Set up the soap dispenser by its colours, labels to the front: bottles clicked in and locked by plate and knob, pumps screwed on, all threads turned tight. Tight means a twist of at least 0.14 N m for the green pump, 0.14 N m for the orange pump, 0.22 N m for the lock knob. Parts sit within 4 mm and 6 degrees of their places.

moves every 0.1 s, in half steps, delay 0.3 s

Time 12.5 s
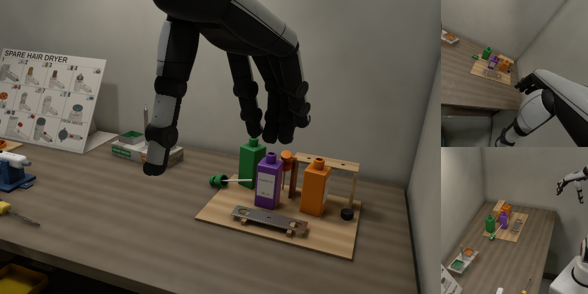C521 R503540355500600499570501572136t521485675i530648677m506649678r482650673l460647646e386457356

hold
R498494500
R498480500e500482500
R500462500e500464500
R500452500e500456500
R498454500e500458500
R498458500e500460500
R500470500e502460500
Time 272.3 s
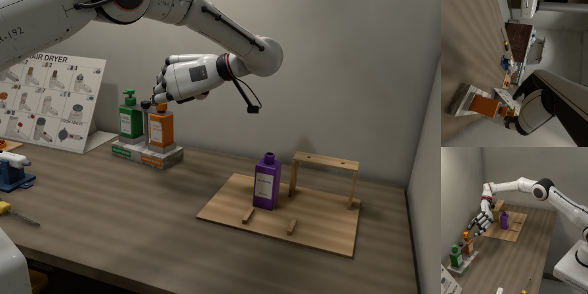C521 R470571506453550573415498447030t521531677i522603679m509562601r486558588l469556580e461500408

Rr500500503l501500502
Rr500499502
hold
Rt500496501i500506501m500500506
Rt500482502i501521502m498507532
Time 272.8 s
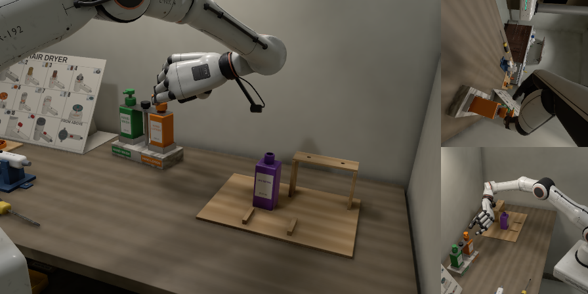C521 R471570505453551572416498446031t521530677i522603679m509562605r486558593l470555584e462499407

Rt500466501i505530501m497539561
Rt500462498i508532498m499572561
Rt500473496i506520497m502575535
Ri507514497m502543508
Rm502520500
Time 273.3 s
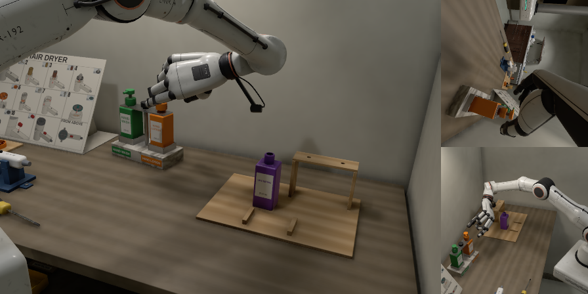C521 R471570505453551572416498446082t521504679i525630680m507584658r486557594l470555584e462499407

hold
hold
hold
R498480498t500508502i500497501m500498500
R498458498502500498500t500514501i500491501m500492499
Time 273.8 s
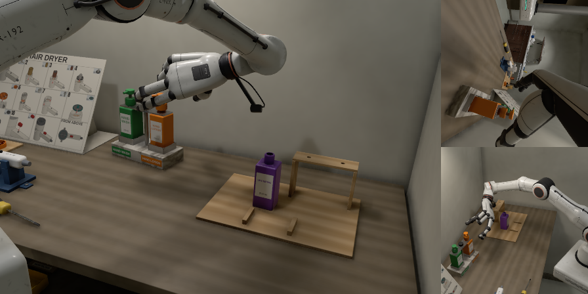C521 R471570505453551572416498446136t521485675i534649677m509648678r486557594l470555584e462499407

R498434498508496495500t500516501i500487501m500489500
R498426498515490491500t500511500i500488500m500488500
R498446500532480479500t500511500i500489500m500487500
R498478502547472470500t500513500i500489500m500488500
R498496504553468467500t500513500i500489500m500488500
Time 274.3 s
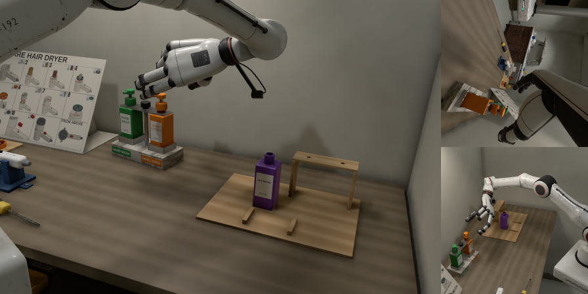C521 R471560505453549573417502445116t521500677i534637678m509639678r486557594l470555584e460495406

R498500504553468465500t500511500i500489500m500488500
R498498504553466465500t500509500i500489500m500488500
R498498504551464465500t500509500i500489500m500488500
R501498506551464465500t500508500i500488500m500488500
R501496508551464465500t500508500i500488500m500488500
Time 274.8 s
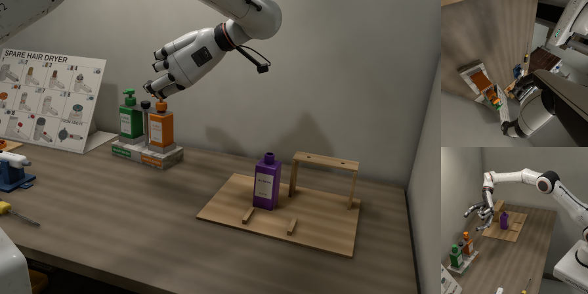C521 R470554507443529577442552437079t521518677i533619678m509619678r486557594l470555584e457487403

R499494508549462463500t500498500i500499500m500499500
R499492510547462464500t501503499i500498499m500498499r500501499l500500499
R499492512545460464500t500501500i500496500m500497500r500501500l500500501
R499492510545458464500t500504500i500495500l500500501
R499492510543458464500t500504500i500497500m500497500r500500501
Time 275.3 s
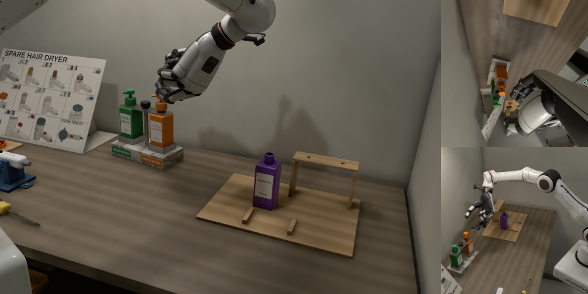C521 R469553508423516562487591460058t521526677i534606678m509605678r486557594l470555584e454484403

R499490512543458462500t500502500m500499500
R495488512543456462500t500505499i500497499m500498499r500500498l501500498
R493486511541456462500t500499500i500501500m500500501r500499500l501500500
R495486511539456460500t500503500i500499500m500498500r500500499l500500499
R495486511537456461500t500500501i500501501m500500501r500500501l500500501
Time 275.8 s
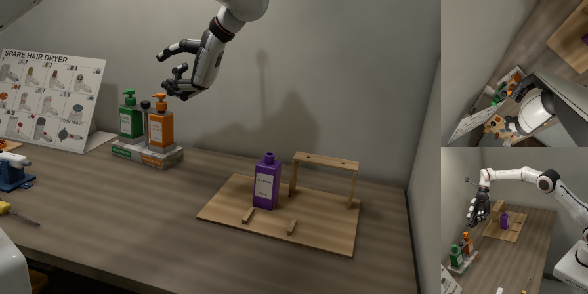C521 R468552511409525533528596505048t521531676i533600678m509601678r486557594l470555585e452483404

R491486511537454461500t500502500i500499500m500499499l500501500
R489486511537454461500t500499500i500501500m500501500l500500501
R491484509534452459500
R489484509532452457500t500499500
R487486507530452457500
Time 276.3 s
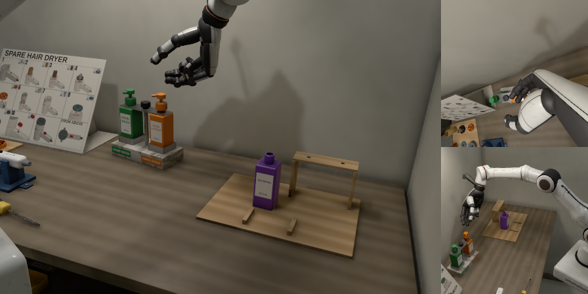C521 R467550513414551505545570555044t521534677i533600678m509599678r486557594l470556584e448480404

R486486505528454457500i500499500
R484486505528452455500
R484486505526452455500
R484488503524452454500
R484492501524452452500
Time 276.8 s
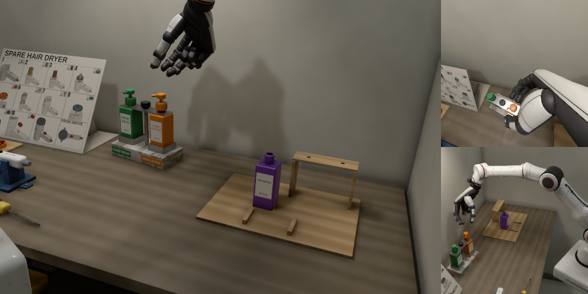C521 R465549515444582490531532589046t521533677i534600678m509600678r486557594l470555585e442474403

R484500499524452454500
R486516499522456458500
R492546499515472470500
R496570498507488487500
R500564498502496498500
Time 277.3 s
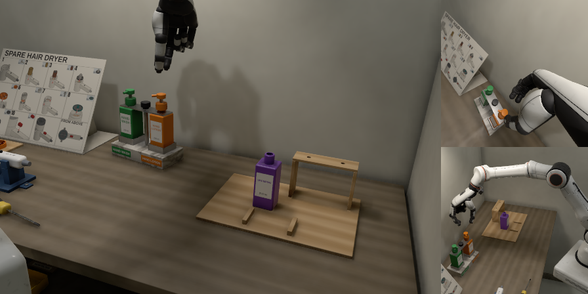C521 R464549517490599495493504600046t521533676i533600678m509600678r486557594l470555585e432465397

R502540496
R499516494
hold
hold
hold
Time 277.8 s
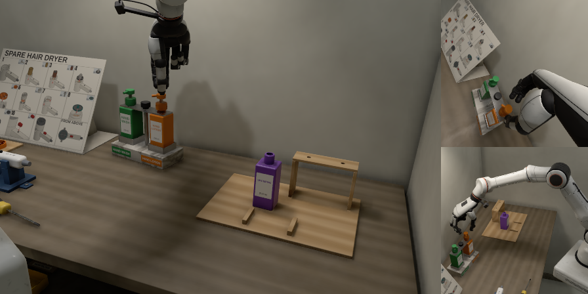C521 R464563517500600499483501599046t521533676i534600678m509600678r486557594l470555585e431464398

hold
R502506498
R502516498
R502530498
R502538496
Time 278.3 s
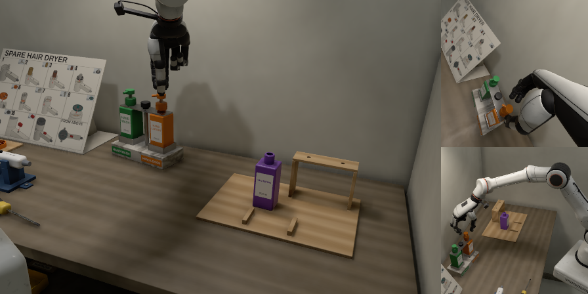C521 R463563517500600499483501599046t521533676i534600678m509600678r486557594l470555585e431464398

R500538496
R500530496
R500518498
R500508498
hold
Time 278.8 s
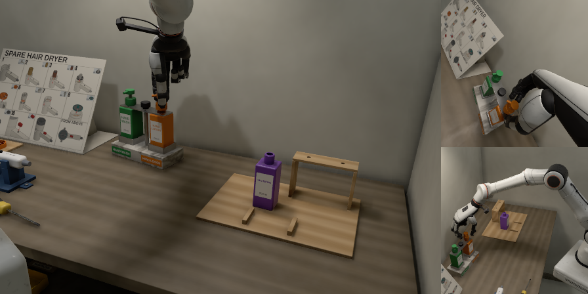C521 R464573517500600499483501599046t521533676i534600678m509600678r486557594l470555585e432467400

hold
hold
Rt500505500i500496500m500495500
hold
Ri500495500m500495500
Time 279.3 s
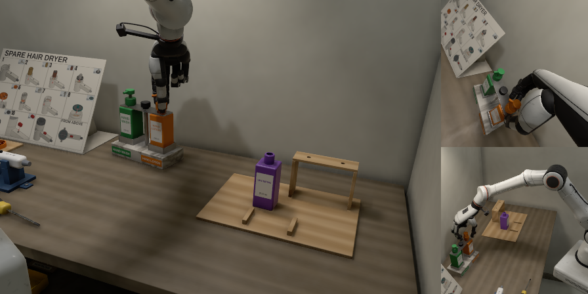C521 R464575517500600499483501599046t521533676i534600678m509600678r486557594l470555585e433468401

Rt500504500i500496500m500495500
Ri500496500m500495500
Rt500504500i500495500m500495500
Rt500504500i500495500m500495500
Rt500504500i500495500m500495500
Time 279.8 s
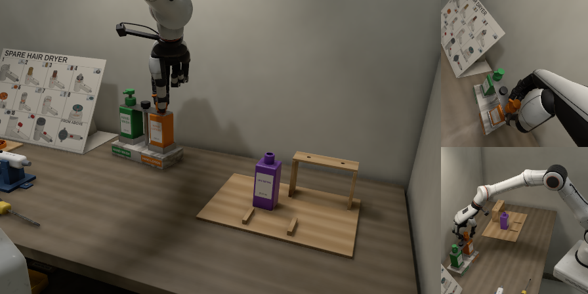C521 R464575517500600499483501599033t522539677i534593678m509593678r486557594l470555585e433468401

Rt499500500i500499500m500499500
Rt500504499i500498499m500498499r500500499l501500498
Rt500508498i499497499m500497498r500500496l501500496
Rt501510498i499496499m500496498
Rt501509498r500500496l501501496
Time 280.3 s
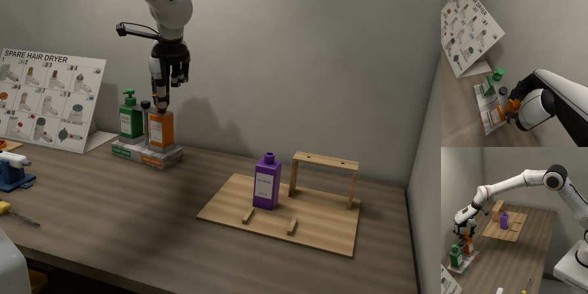C521 R464575517500600499483501599026t521541677i534589678m509589679r486557594l470555585e433468401

Rt501510497i499494498m500494498r500500496l501501496
Rr500500496
Rt501509498r499501496l500501497
R500498496500498500500r499501496l500501497
hold
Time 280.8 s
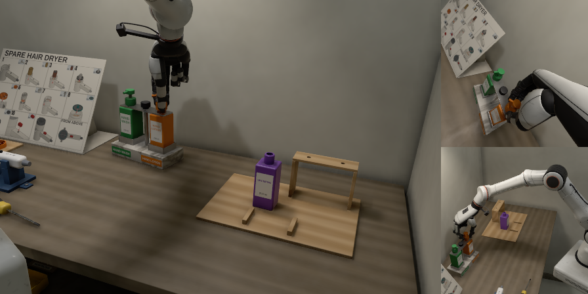C521 R464575517500600499483501599024t522543676i533589678m509588678r486557587l471556578e433468401

Rr500501496l500501497
hold
R500496496500492500500
R500494496500478500500r499502498l500501499
R502492498500464500500
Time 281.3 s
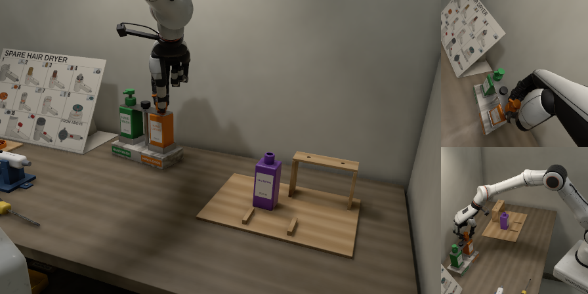C521 R464575517500600499483501598024t522543676i533589678m509588678r486558582l469558574e433468401

R502488496500454500500
R500488496500448502500
R500488496500446502500
R500490496500446502500t497509498r500502499
R502498498500448502500
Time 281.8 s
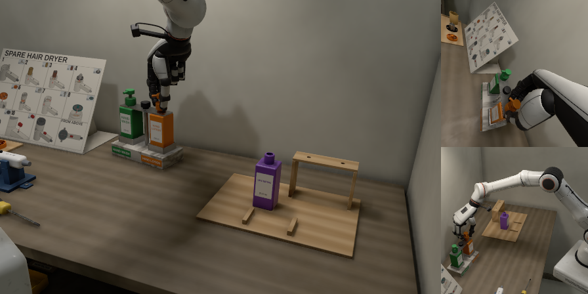C521 R464574517501600499454501589023t524544676i533590678m509588678r485560580l469559573e436472404

R502502498498452502500
R502500498498458500500
R500498496498470500500
hold
Rt500510497i500496499
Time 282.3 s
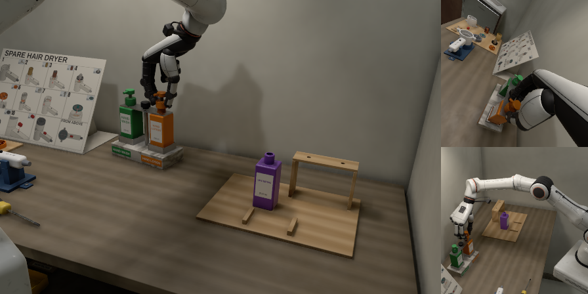C521 R464573517501600500418501557024t522543677i533588677m509587678r486561579l469559572e443487413

hold
hold
R502500498500484500500
R502502498500470500500
R500506498500472500500
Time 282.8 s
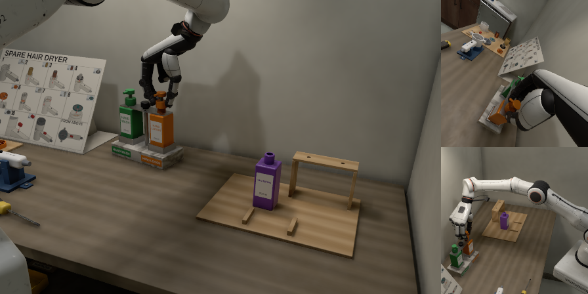C521 R464573517501600499413501549023t522543676i534588678m509588678r486561579l469559572e445494417

R500506496500486500500
R499506494
R499504494
R502502496
hold
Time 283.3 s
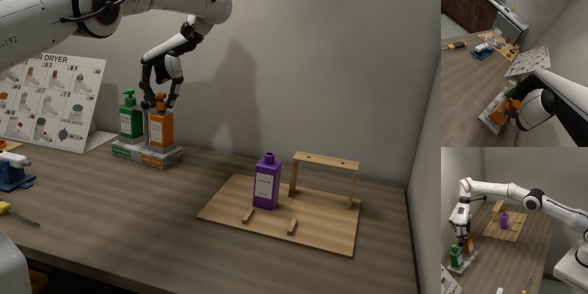C521 R464575518501600500405501533023t522543676i534589678m509588678r486561579l469559572e447507421

R502500496500506500500
R502500496500520500500
R500500496500532500500
R500498496500540500500
R502498496502550500500
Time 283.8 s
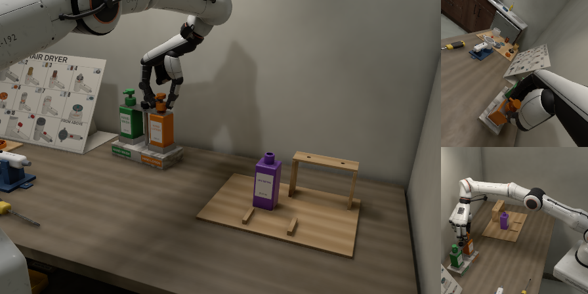C521 R464575518500600499407501536023t521544676i534588678m509588678r486561579l469559572e447506421

R502498496502558500500
R502498496502566498500
R500498496502574498500
R499498494502578498500
R500498496502570498500t502509498
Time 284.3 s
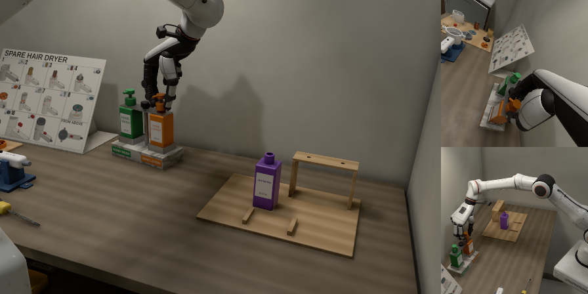C521 R464575517500600498432501573023t521543676i534588678m509588678r486561579l469559572e442484412

R500498496502562498500
R500498496502554498500
R498498496502548498500
R498498496500544498500
R498498496500540498500
